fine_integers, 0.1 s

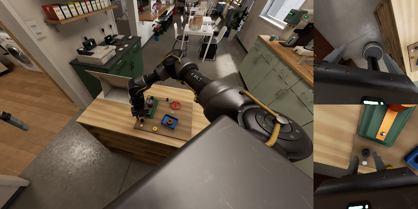R 527 -193 62, 0 0 -100, -30 -95 0, 42. L 549 315 360, 0 0 -100, 0 -100 0, 110. Head -35 49. Camera 114 -44 712, 54 -37 -76, -57 -82 0
52705,-19277,6210,-31047,4749,-6,4205,54876,31546,36009,31414,-2,-6,11000,-6029,8632

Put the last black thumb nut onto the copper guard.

52677,-19276,6193,-31037,4771,-17,4205,54865,31537,36016,31413,4,-5,11000,-6022,8629
